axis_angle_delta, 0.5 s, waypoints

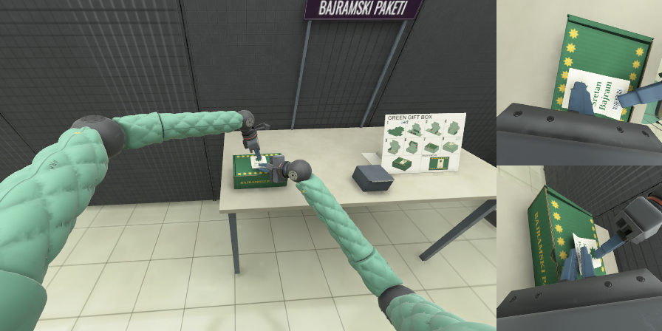R 801 -118 102, 69 57 -43, 53 0 85, 8. L 887 -117 100, 0 -35 -94, -100 0 0, 0. Base. Camera 147 -8 641, 78 -6 -63, -7 -100 0

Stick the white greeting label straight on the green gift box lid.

right position: -4.3 -0.5 2.3; rotation: -0.81 -0.58 0.08 0.3; gripper: 2.0
left position: -0.1 0.0 -0.3
base: 0.0 0.0 0.0
